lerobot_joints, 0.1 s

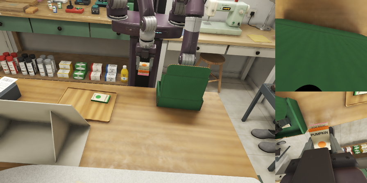R joints -30 32 21 97 1 30 30, 409 11 957, 0 1 -100, -1 -100 -1, 54. L joints 1 52 21 86 0 21 0, 479 200 837, 0 0 -100, 2 -100 0, 53. Torso joints 770. Base. Camera 1263 18 1473, -78 -3 -62, -9 99 7
{"right_j1.pos": -29.7, "right_j2.pos": 31.7, "right_j3.pos": 21.0, "right_j4.pos": 96.7, "right_j5.pos": 0.6, "right_j6.pos": 30.2, "right_j7.pos": 29.7, "right_grip.pos": 57, "left_j1.pos": 1.4, "left_j2.pos": 52.4, "left_j3.pos": 20.8, "left_j4.pos": 86.1, "left_j5.pos": -0.4, "left_j6.pos": 20.6, "left_j7.pos": -0.1, "left_grip.pos": 57, "t1.pos": 769.8, "forward.pos": 0.0, "left.pos": 0.0, "turn_left.pos": 0.0}

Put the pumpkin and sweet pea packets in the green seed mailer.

{"right_j1.pos": -29.7, "right_j2.pos": 31.7, "right_j3.pos": 21.0, "right_j4.pos": 96.7, "right_j5.pos": 0.6, "right_j6.pos": 30.2, "right_j7.pos": 29.7, "right_grip.pos": 47, "left_j1.pos": 1.5, "left_j2.pos": 52.2, "left_j3.pos": 20.9, "left_j4.pos": 86.3, "left_j5.pos": -0.3, "left_j6.pos": 20.1, "left_j7.pos": -0.3, "left_grip.pos": 71, "t1.pos": 769.8, "forward.pos": -0.1, "left.pos": 0.2, "turn_left.pos": 0.0}
